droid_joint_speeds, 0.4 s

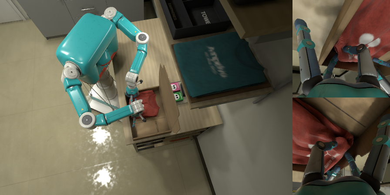R joints 69 57 -59 90 -86 96 26, 476 -269 51, -19 8 -98, -92 -36 15, 30, tips 0 -22 123, 96 0 109, 0 22 123, -96 0 109. L joints 94 3 -75 70 -93 76 107, 405 -160 52, 2 -20 -98, 93 37 -6, 14, tips 0 15 120, 91 0 113, 0 -12 119, -90 0 114. Torso joints 361. Base. Camera 705 -587 1226, -16 36 -92, 92 40 0

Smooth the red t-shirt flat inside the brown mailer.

[0.02, 0.00, 0.01, -0.01, 0.01, 0.02, 0.00, 0.75, 0.000, 0.000, 0.000, 0.000, 0.000, 0.000, 0.000, 0.000, 0.000, 0.000, 0.000, 0.000, 0.02, 0.01, 0.01, 0.00, 0.01, 0.02, -0.01, 0.75, 0.000, 0.025, 0.011, 0.015, 0.000, -0.013, 0.000, -0.041, 0.019, -0.012, 0.000, -0.009, 0.000, 0.000, 0.000, 0.000]
